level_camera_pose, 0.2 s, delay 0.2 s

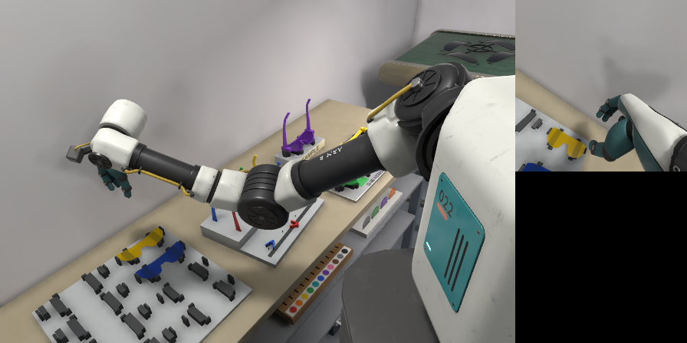R -371 494 692, 1 100 0, -74 1 67, 43, tips 15 18 124, 24 76 126, 6 76 126, -10 40 66, -21 39 59. Base. Camera 697, -5 56 82, 100 9 0
R407624423501600500426501567043t500500500i500500500m500500500r500500500l500500500 B500500500

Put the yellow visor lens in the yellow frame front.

R407649422501600500425501567043i500501500m500501500l500500499
